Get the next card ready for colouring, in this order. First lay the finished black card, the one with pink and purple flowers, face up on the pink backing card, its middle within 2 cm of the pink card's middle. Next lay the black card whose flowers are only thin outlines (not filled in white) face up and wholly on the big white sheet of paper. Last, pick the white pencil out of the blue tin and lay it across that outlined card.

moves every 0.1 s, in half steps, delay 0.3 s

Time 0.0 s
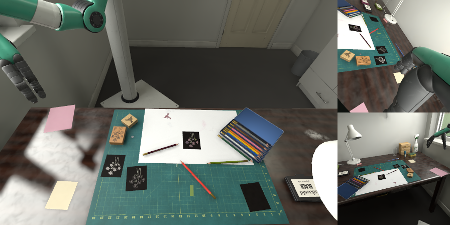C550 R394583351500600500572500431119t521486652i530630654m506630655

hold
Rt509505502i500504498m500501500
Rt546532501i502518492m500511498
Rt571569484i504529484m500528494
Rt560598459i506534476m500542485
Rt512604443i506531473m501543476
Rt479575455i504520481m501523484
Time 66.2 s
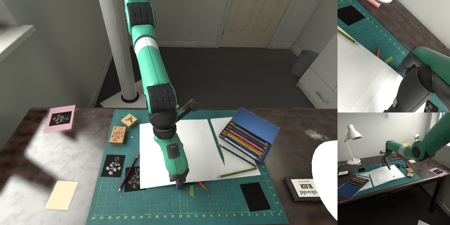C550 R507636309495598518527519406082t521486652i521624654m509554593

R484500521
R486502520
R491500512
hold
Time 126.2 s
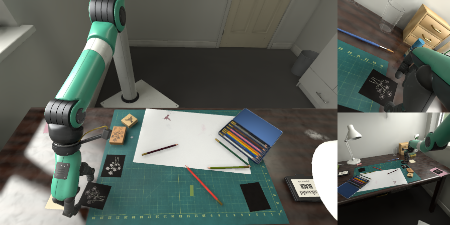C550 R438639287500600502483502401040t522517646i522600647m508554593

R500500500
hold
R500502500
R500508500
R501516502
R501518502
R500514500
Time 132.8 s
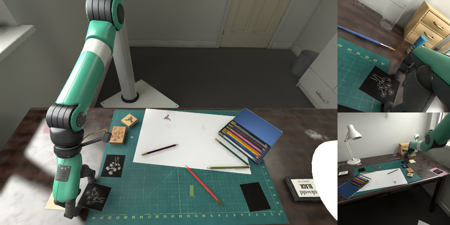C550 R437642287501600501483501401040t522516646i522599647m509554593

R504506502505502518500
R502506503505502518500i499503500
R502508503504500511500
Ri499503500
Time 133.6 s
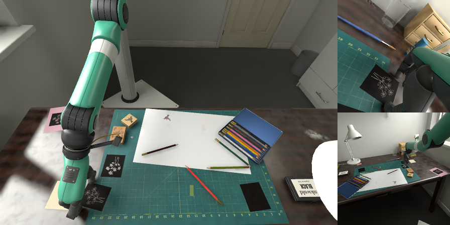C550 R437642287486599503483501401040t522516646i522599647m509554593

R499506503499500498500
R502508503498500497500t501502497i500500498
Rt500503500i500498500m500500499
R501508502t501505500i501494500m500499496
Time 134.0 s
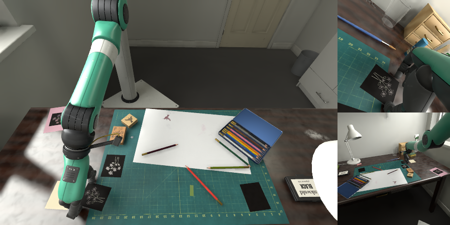C550 R438642287487599503483500401040t522516646i522599647m509554593

R499508503t500504500i501494499
R500512504m500500496
Rm500500496
R500512504m500500496
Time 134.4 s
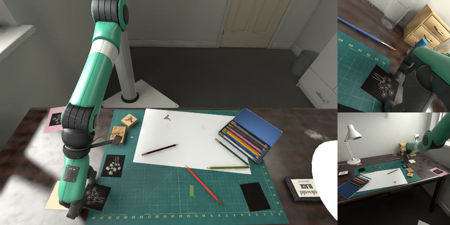C550 R438642287488599501483499401036t522519645i522598647m509554590

Rm500500496
Rt501503499m500500496
Ri500499499m500501497
R498512505m500501498
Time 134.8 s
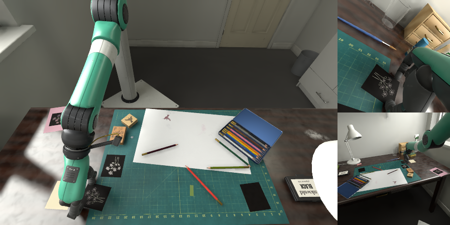C550 R438643287488599502483500401034t522519644i523594645m509554585

hold
hold
R500508504500496500500
R499506503499492498500
R498506501500490496500
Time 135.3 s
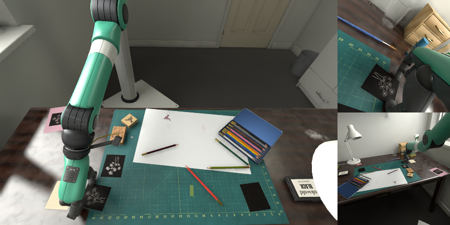C550 R438643287488599502483500401034t522520643i523594644m509555581

R498506501501488493500t500502499
R497506499501484493500
R497506499499484494500
R497506499499484494500t500503499i500499499
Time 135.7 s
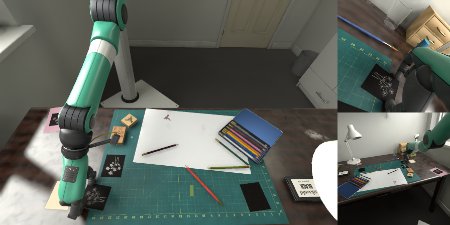C550 R438643287490599501488500401033t523521643i523594644m509555581

R497506499502486495500
R498504501502492495500
R498504501501494497500t500503499i500498499m500501499
hold
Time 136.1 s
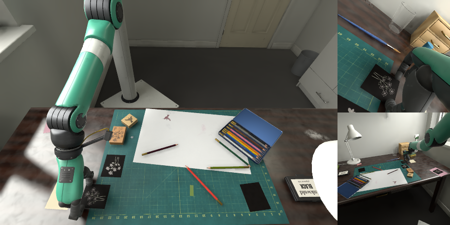C550 R437643286494600499500499400034t523521642i523594644m509555581

hold
hold
R501500502t500502500i500498500m500499501
R501496502t500501502i500501503m500499505
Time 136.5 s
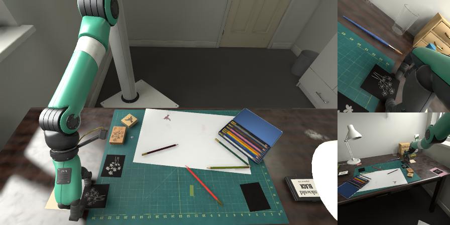C550 R437643286496600500504500400034t523521641i523595642m509556581

R501492502t499496507i499504506m500500507
R501490502t499494507i499506506m500500508
R500490500i499505504m500500507
R500492500t499497501i499503502m500499505
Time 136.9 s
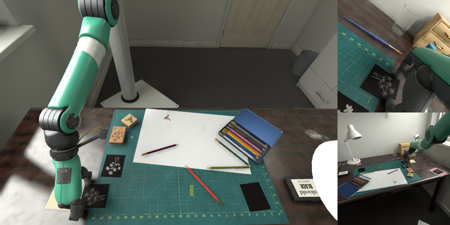C550 R437643286496600500504500400033t523521642i523595643m509555582

Rt500499500i500500501m500500503
hold
hold
R509500500
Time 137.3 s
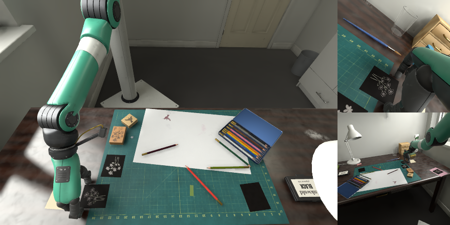C550 R437641286496600500505500400042t522515649i522601650m509554592

R517502497t500501498i500499497
R512506498502498499500t500503499i500498500m500500499
R503506498t500501498i500499498m499500500
R500504500500500500500
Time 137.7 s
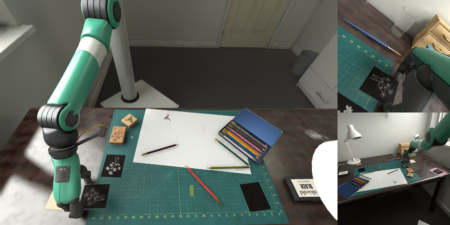C550 R438641286496600500504500400042t522515648i522601650m509555593

R499506503t500501496i500499495
R499506503t500502500i500498500m501500500
R500506500t500505499i500496500m501500496
Rt500499499i500500499m501500500
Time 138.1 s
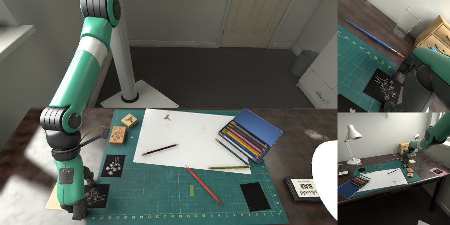C550 R440642285497600500505500400040t522517646i522599647m508555593

R499508503t501501495i501500495m500500501
R500508504t500499500i500501500
Rt501504499i501496499m500500497
R501504502t501504499
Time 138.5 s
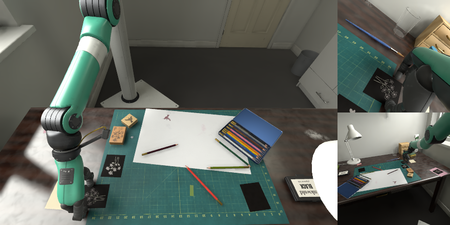C550 R439642285497600500505500400035t522520644i522596646m509555591

Rm500500496
Ri500498499m500500496
Rm500500496
R501504502
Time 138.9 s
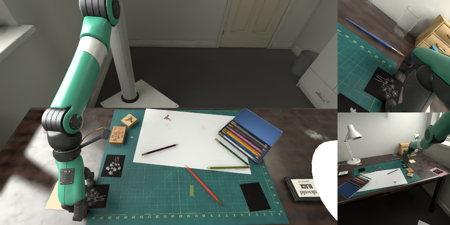C550 R439643285497600500505500400033t522521642i523595643m509555590

Rm500500496
Rt500502499
hold
hold
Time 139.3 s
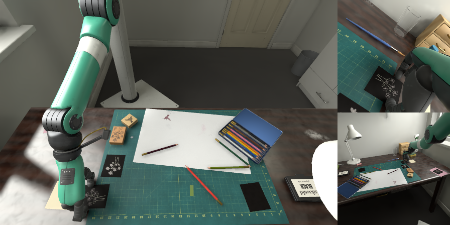C550 R439643285497600500505500400033t523521641i523595642m509555585

Rt500503499i500497499m500500499
hold
hold
hold
R501500502
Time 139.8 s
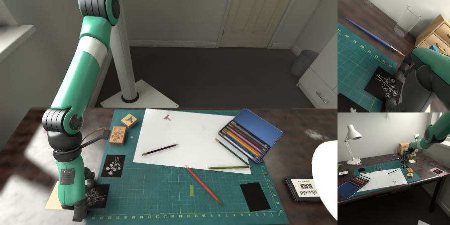C550 R440643285497600500505500400033t523522640i523595642m509555582

R501498502
R500496500
R500496500
R498494501i500498499m500501499
R498494501
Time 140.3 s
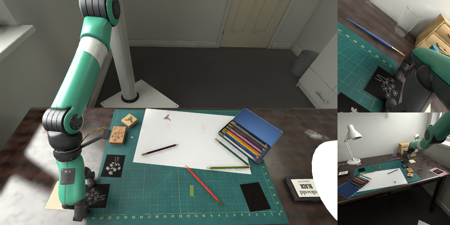C550 R440643286497600500505500400032t523522640i523594642m509555581

Rt500500499
Rt500497499i499503500m500499512
Rt501500499i500501500m500499510
Rt500501499i500499499m500500503
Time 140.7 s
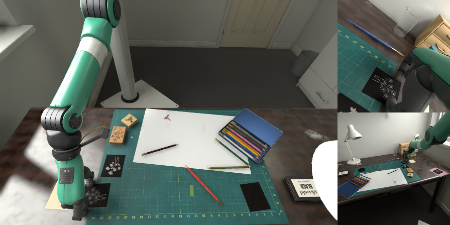C550 R439642286497600500505501400029t523524640i524592641m509556581

R500498500t500499498i500501498m500500503
R500494500499500498500t500497502i500503501
R498492501500500496500t499494508i499505506
R497492502500500496500t499494510i499503508
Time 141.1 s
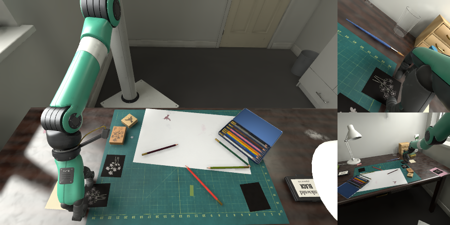C550 R439642286497600500505501400029t523524638i524592640m509555589

R497496502500500496500t498495507i498505507
Rt497496504
R498500501t500500498i500501499
hold
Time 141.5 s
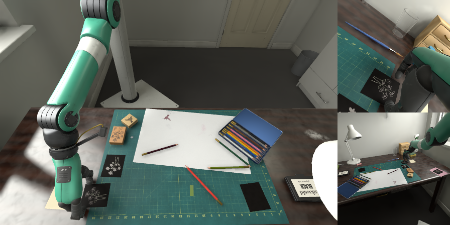C550 R439641286499600500505500400039t522517647i522598647m509554593

R500502500
hold
hold
R500500500
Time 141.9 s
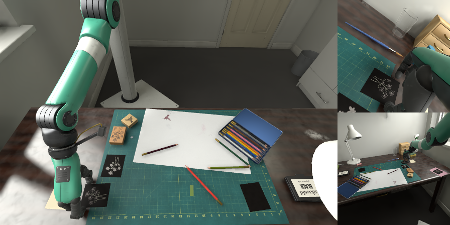C550 R439641286500600500505500400040t522516646i522600647m509554593

hold
R500502500
R500506500
R500512500
R500508500
Rt501503497i501497496
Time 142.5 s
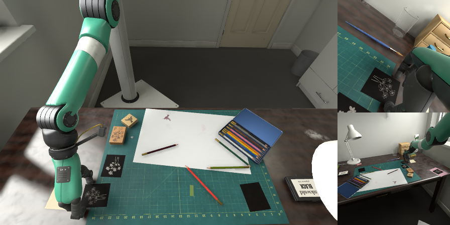C550 R439642286500600500505500400040t522516645i522600647m509554593

R502512503t500503500i500498500
R501514502t500506499i500495500m500500497
R501516502t500505499i500496500m500499496
R500520504m500500496
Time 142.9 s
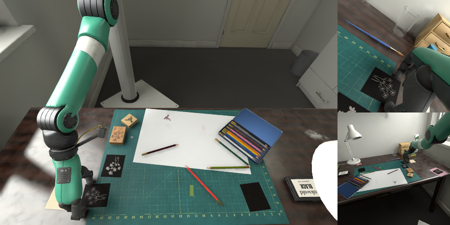C550 R439643286500600500505500400038t522517644i523597645m509554593

Ri500499499m500500496
Rt501503500m500500496
Rm500500496
hold
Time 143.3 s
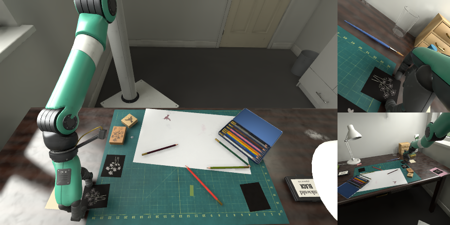C550 R439643285500600500505500400034t522520643i523594644m509554588

Rt501504499i500499499m500500497
hold
Ri500498499m500501498
R500510509
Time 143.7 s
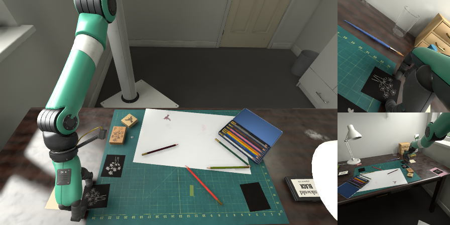C550 R439643285500600500505500400034t522520642i523594644m509554584

R500506509
R501502506
R500496504
R501492502
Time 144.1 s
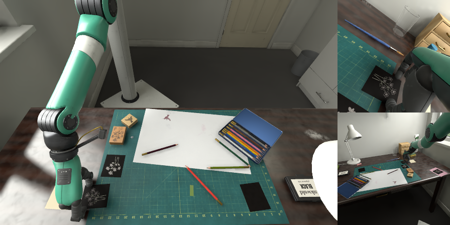C550 R439643285500600500505500400034t522521641i523596643m509555581

R500490500
R500492500
hold
hold
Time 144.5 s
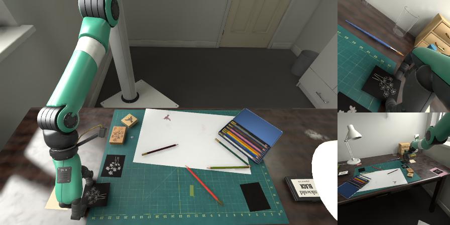C550 R439642286500600500505500400034t523521642i523595643m509555581

hold
R516482500500494500500
R536464503500486500500
R555454512500478500500
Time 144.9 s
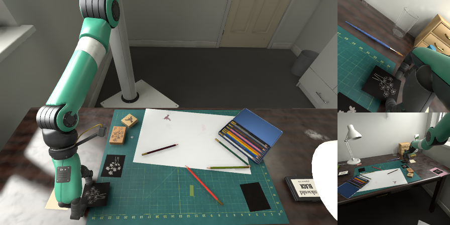C550 R439641286500600500505500400034t523521642i523595643m509555581

R567454522500470500500
R575468538500466500500
R577486551502464499500
R575498556502462499500
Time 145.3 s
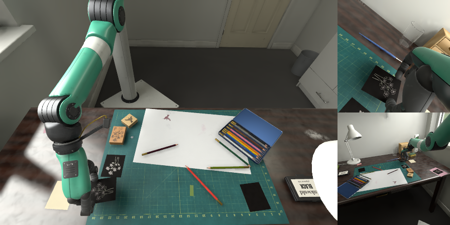C550 R450632288499600500521500402034t523521642i523595643m509555581

R576500558502462499500
R576502561502464499500
R575502559503464498500
R575502559503462498500
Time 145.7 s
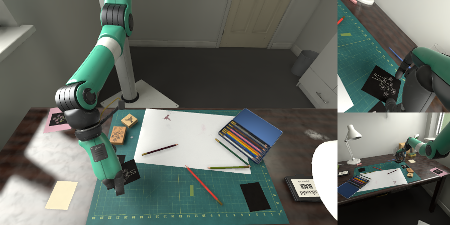C550 R465630298499600499544500410034t523521642i523595643m509555581

R576500561502462499500
R576500561502464499500
R575502559503464498500
R575502559503464498500
